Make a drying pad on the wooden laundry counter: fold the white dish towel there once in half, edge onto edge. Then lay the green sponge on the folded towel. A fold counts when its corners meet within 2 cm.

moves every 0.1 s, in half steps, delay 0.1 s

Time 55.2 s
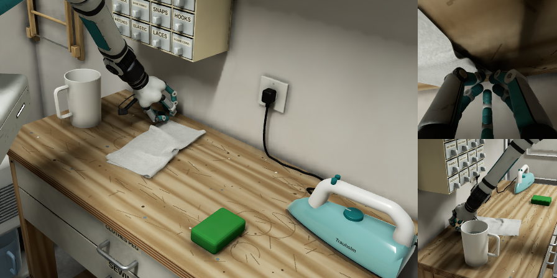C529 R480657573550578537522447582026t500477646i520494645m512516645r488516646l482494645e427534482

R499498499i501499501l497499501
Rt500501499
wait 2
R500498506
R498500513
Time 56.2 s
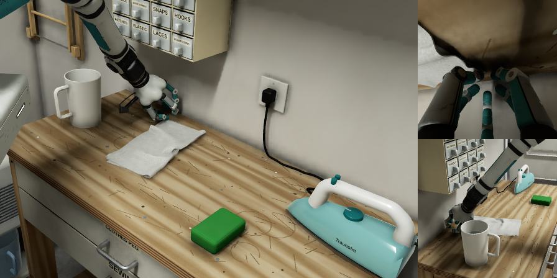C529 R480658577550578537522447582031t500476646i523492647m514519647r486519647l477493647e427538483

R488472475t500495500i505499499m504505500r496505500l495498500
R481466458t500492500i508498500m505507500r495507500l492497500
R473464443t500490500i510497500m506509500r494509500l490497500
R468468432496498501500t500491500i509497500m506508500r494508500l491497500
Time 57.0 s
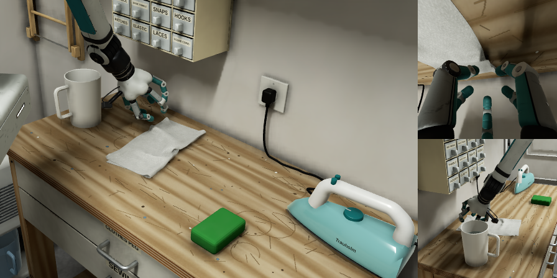C529 R469647556547582533519454587059t500462646i535489646m522530647r478530647l465489646e423514475

R458494412474486507500l499500500
R460502415476486506500
R463508417477488507500
R464514422477488507500
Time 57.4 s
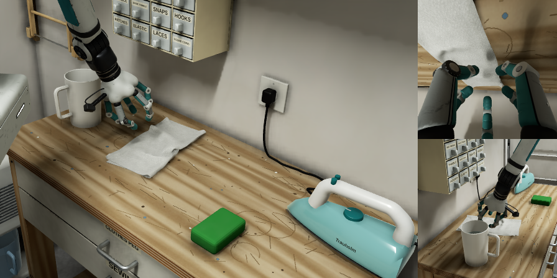C529 R460646537540589523510471595060t500462646i536488646m522530647r478531647l464488647e421504469

R467520425478486506500
R471526432478488506500
R481516458487492504500
hold
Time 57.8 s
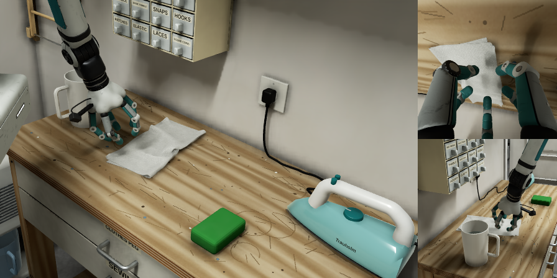C529 R453650521534593511502487599060t500462646i536488646m522530647r478531647l464488647e420501467

hold
hold
hold
hold
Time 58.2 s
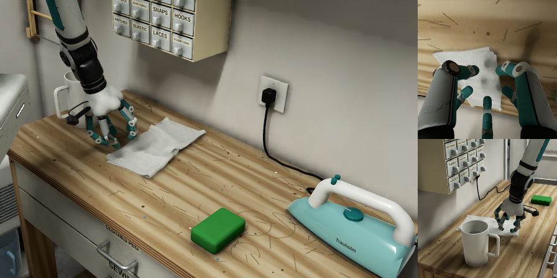C529 R452651520533594510501489599060t500462646i536488646m522530647r478531647l464488647e419501467

R500500497
hold
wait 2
R502514487
R504528478
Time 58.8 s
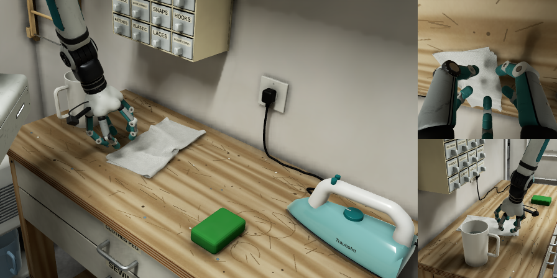C529 R452651520533594510501489599060t500462646i536488646m522530647r478531647l464488647e419502467

R504530478
R502524485
R502518490
R500514492
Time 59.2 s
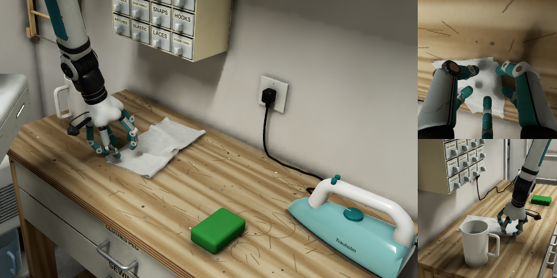C529 R453657516533594510501489599060t500462646i536488646m522530647r478531647l464488647e421505469

R498506491
R496500490
R496498487i501499501
R496498487
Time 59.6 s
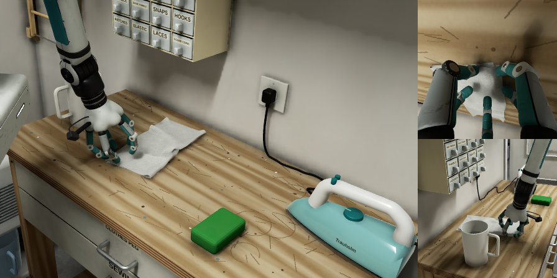C529 R453659515533594510501489599060t500462646i535489646m522530647r478531647l464488647e421506470

R498490491
R497480497i502499501
R494464503i501500500
R490454507
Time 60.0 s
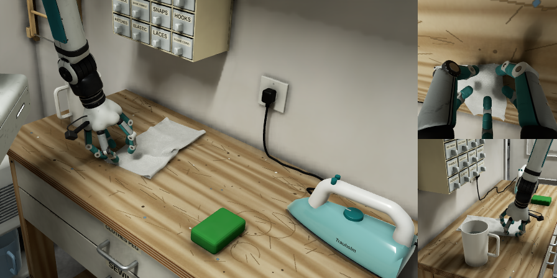C529 R452657513533594510501489599060t500462646i536488647m522530647r478531647l464488647e421504468

R491466505
R496486501
R499498499
hold
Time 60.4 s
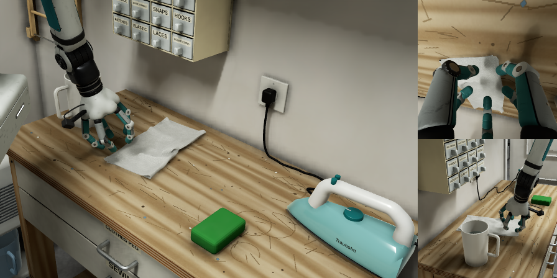C529 R451650514533594510501489599060t500462646i537488647m522530647r478531647l464488647e419499465

R502498496t500498500i502499500m501502500r499502500l498499500
R512494484499498501500t500494500i505498500m503505500r497504500l495498500
R524488473499496501500t500491500i508497500m505507500r495507500l492497500
R534486463499494501500t500490500i510497500m506509500r494509500l490497500
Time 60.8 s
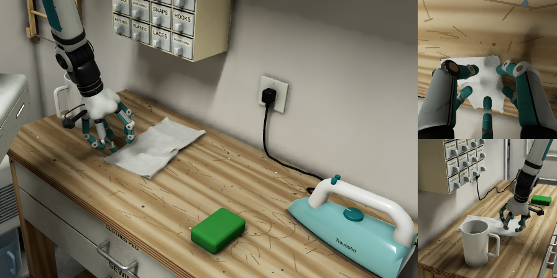C529 R452650513533594510500490599064t500460646i538488647m523532647r477532647l462488647e420499465

R540486458497490503500t500489500i511497500m507509500r493509500l489496500
R546482450496486504500t500489500i511496500m507510500r493509500l489496500
R554480443496484504500t500489500i511496500m507510500r493510500l489496500
R558478439494480505500t500489500i511496500m507510500r493510500l489496500
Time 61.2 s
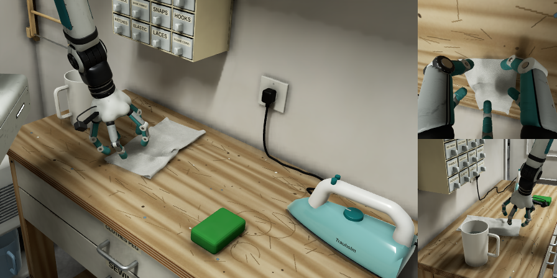C529 R460647505530595510493492599090t500446646i550484647m531543647r469542647l450484647e426495458

R557480438494480505500t500489500i511496500m507509500r493510500l489497500
R555480442494480505500t500489501i511497500m507509500r493509500l489497500
R549484447494480505500t500493501
R545486451494482505500t500497500
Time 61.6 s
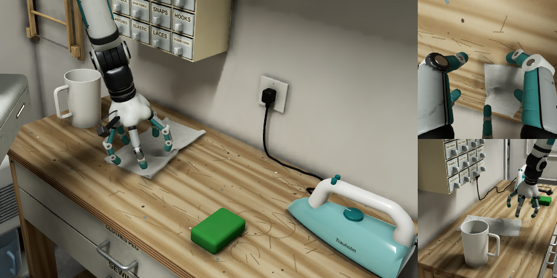C529 R472643492524597510479495598118t500432647i563479647m539554647r461554647l437479647e434490449

R543486453496482504500
R546488453496482504500
R548490449494480505500
R551492446494478505500
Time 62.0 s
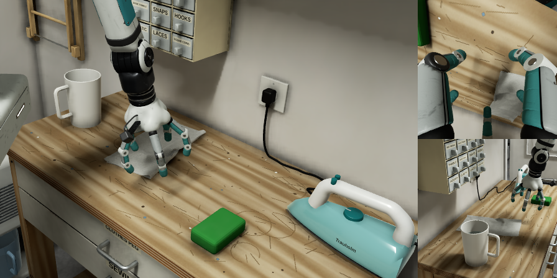C529 R482641482519598510466497594125t500430647i567478647m542557647r458557647l433478647e440488441

R555496442494478505500
R560500438493476507500
R561504436493474507500
R560506438493474507500
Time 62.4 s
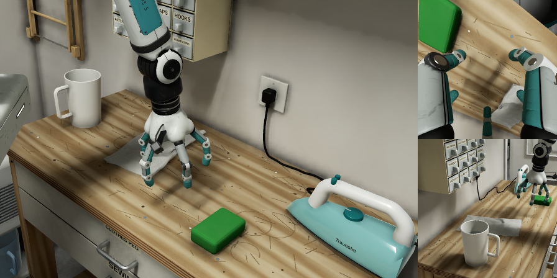C529 R494640469512599508451499587125t500429647i567478647m542557647r458557647l433478647e447489434

R558510439493476507500
R555514439493476507500
R555516439493476504500
R554520440493476504500
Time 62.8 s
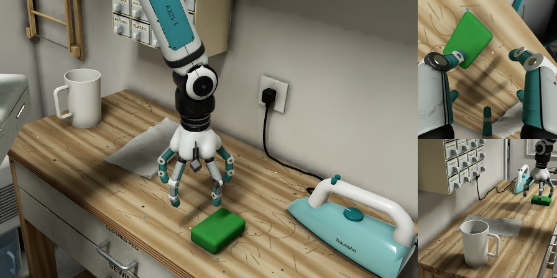C529 R507643456505600505436500577125t500429647i567478647m542557647r458557647l433478647e457493428

R554526443493476507500
R546524453494480505500
R524512473497488503500
R505502490
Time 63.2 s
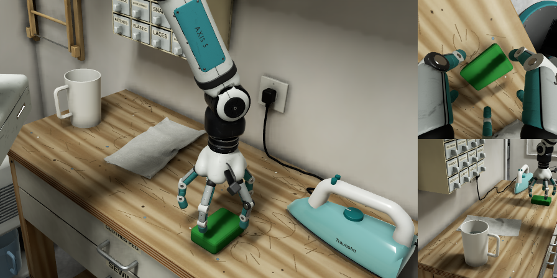C529 R519648444500600501424500565125t500429647i567478647m542557647r458557647l433478647e466500424

hold
hold
hold
R499522496
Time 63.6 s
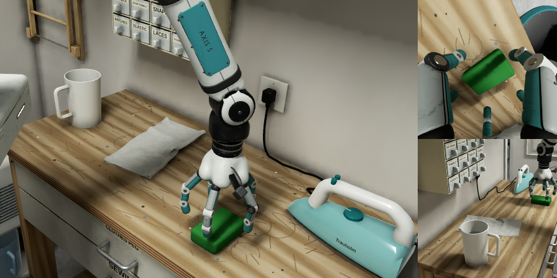C529 R519649443500600500422500563125t500429647i567478647m542557647r458557647l433478647e466501423

R497546494
R496548496
R497534497
R497518497
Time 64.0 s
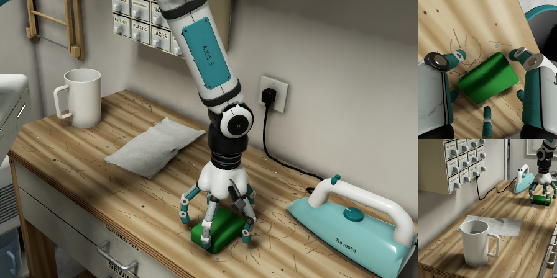C529 R519656443500600500422500563125t500429647i567478647m542557647r458557647l433478647e470506424

hold
hold
Rt500505500i499500500l501500500
Rt500508500i496501500m498497500r502497500l504501500
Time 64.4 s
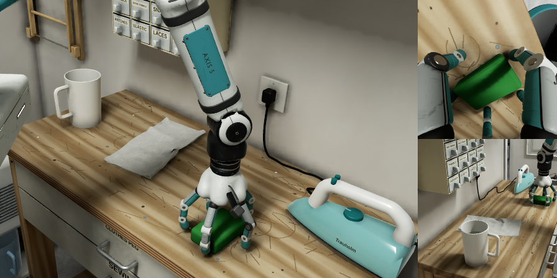C529 R519659442500600500423500563125t500430647i567478647m542557647r458557647l433478647e471508425

Rt500511500i493502500m495494500r504494500l508502500
Rt500509500i491503500m494492500r506492500l510503500
Ri490503500m493491500r506491500l511504500
Rt500503500i489503500m494491500r507491500l511504500
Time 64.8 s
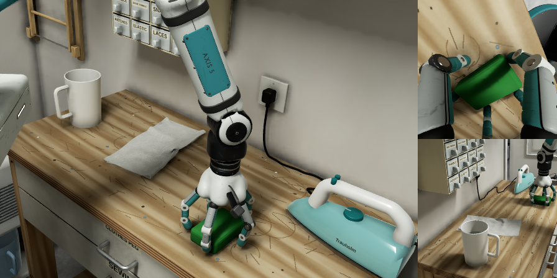C529 R519659442500600500423500563107t500441647i561481647m537551647r463551647l440480647e471508425

Rt500503500i489503500m493491500r507491500l511503500
Rt500504500i489503500m493491500r507491500l511503500
Rt500507500i489503500m493490500r507490500l511503500
R499498499t500509499i501500499m493490499r507490499l500500499
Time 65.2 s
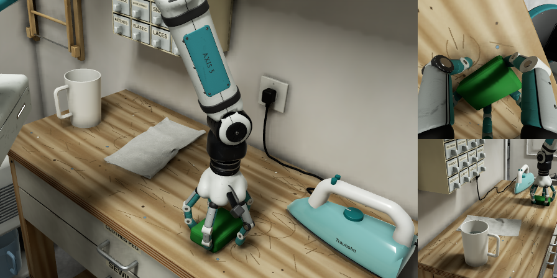C529 R519659442500600500423500563089t500446647i554483647m530542647r469542647l447483647e471508425

Rt500510500m492489499r508489499
Rt500511500m492489499r508489499
Rt500511501i500500499m493490500r507490500l500501500
Rt500512500m496495499r501499499l500501500
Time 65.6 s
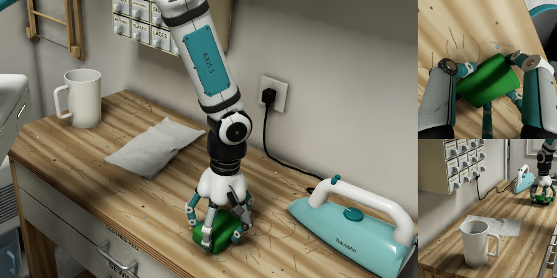C529 R519659443500600500423500563068t500457647i559481646m524533647r475534648l444481646e471508425

Rt500504499i493502500m496495498r504494498l506503500
Rt500507497i486505500m492489496r509489496l514505499
Rt500509496i481507499m489485494r512484494l519507498
hold
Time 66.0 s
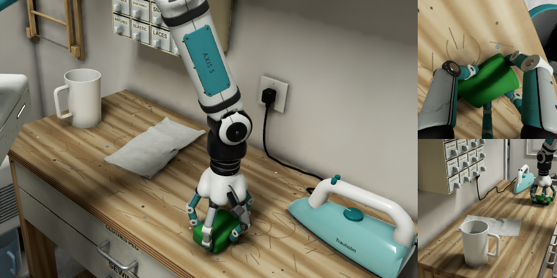C529 R519659442500600500423500563060t500462647i555481647m522530647r477531647l447483647e471508425

Rl514505498
Rt500508498i488505498r507489496
R499496499t500508498m493490496l512504498
R499482499t500508498i488505498
R494464500m493490496r507490496
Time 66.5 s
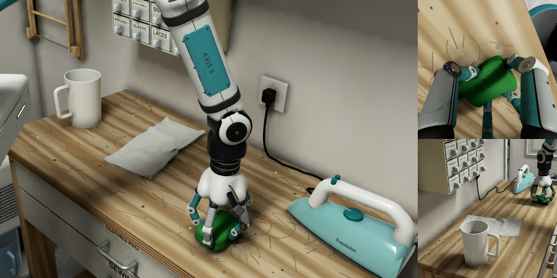C529 R519659443500600500423500563050t500465646i549483646m518526645r481526645l453484646e471507425

R487446504t500508497l512505497
R480438508i488504498m494490496
R486456505t500508497
hold
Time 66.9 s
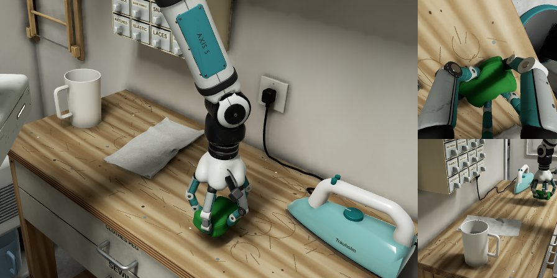C529 R517648444500600500423500563047t500466646i548484646m517525645r482525645l455484646e465500424

hold
hold
R499498499
R494496505
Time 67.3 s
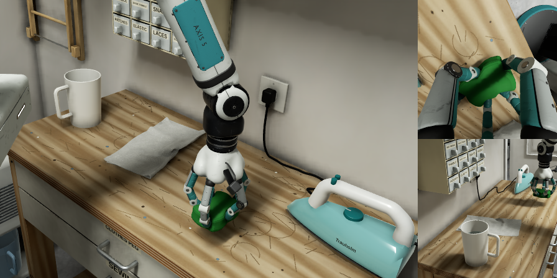C529 R517647444500600500423500563047t500466646i548483646m517524645r483525645l455484646e464499424

R474494537500498500500
R456494570500496500500
R446494587500494500500t500508498
R446492587500494500500
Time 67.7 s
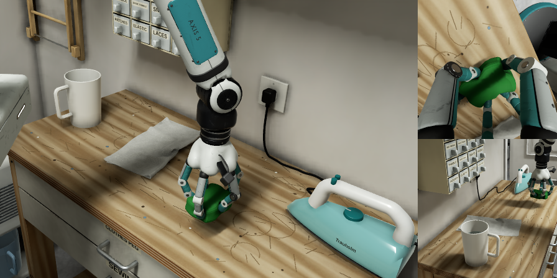C529 R512646452500600500422500562047t500466646i548483646m517524645r483525645l455484646e462498428

R449492581500494500500i489505498m494491496
R451494577t500508497m493490496r507490496l511505498
R452496576503496500500
R455496573503494500500
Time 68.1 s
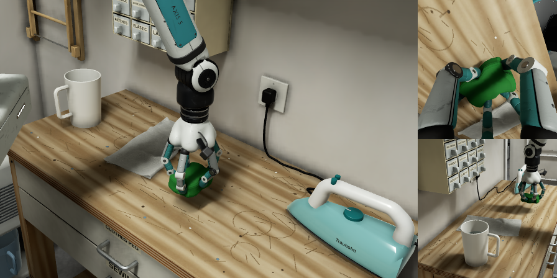C529 R501645471500600499419501559046t500467646i547484646m517524645r483525645l455485646e455497438

R456496570t500508497i488505498l511504498
R456496567500496500500
R459498565
R462498562501498501500
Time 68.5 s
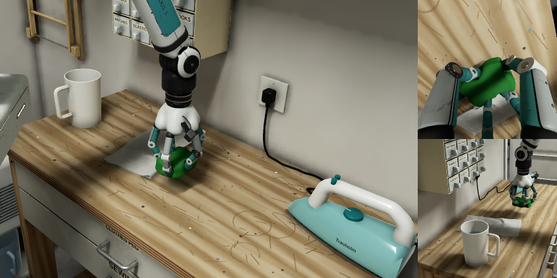C529 R492645487500600500417501556045t500467646i547484646m516524646r483524645l456485646e450498446

R463498558501496501500
R465498556
R466500555
R465502553500498500500m494490496
